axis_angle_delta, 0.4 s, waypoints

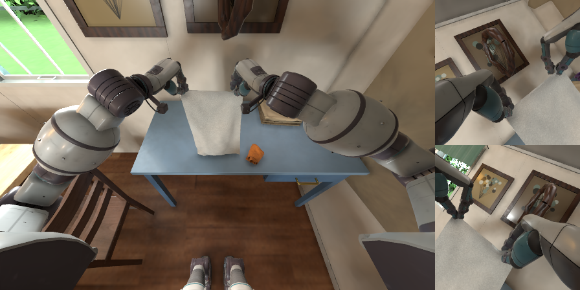R 605 -70 1244, 58 21 -79, 74 27 62, 0, tips 21 45 154, 31 65 155, 6 61 154. L 606 130 1244, 57 -23 -79, -73 29 -62, 0, tips 19 -48 154, 31 -58 153, 5 -62 155. Base. Head 0 52. Camera 100 0 1543, 61 0 -79, 0 -100 0

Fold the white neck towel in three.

right position: 4.0 0.0 -4.0; rotation: 0.40 -0.51 0.76 2.5; thumb: 0.2 2.1 -0.7; index: -0.1 -1.4 -0.6; middle: 0.1 -0.5 -0.3
left position: 3.0 0.0 -4.0; rotation: -0.21 -0.92 -0.33 1.2; thumb: 0.3 -1.8 -0.6; index: -0.1 0.8 -0.3; middle: 0.1 0.7 -0.4
base: 0.1 -0.1 0.0
head: 0.1 0.0
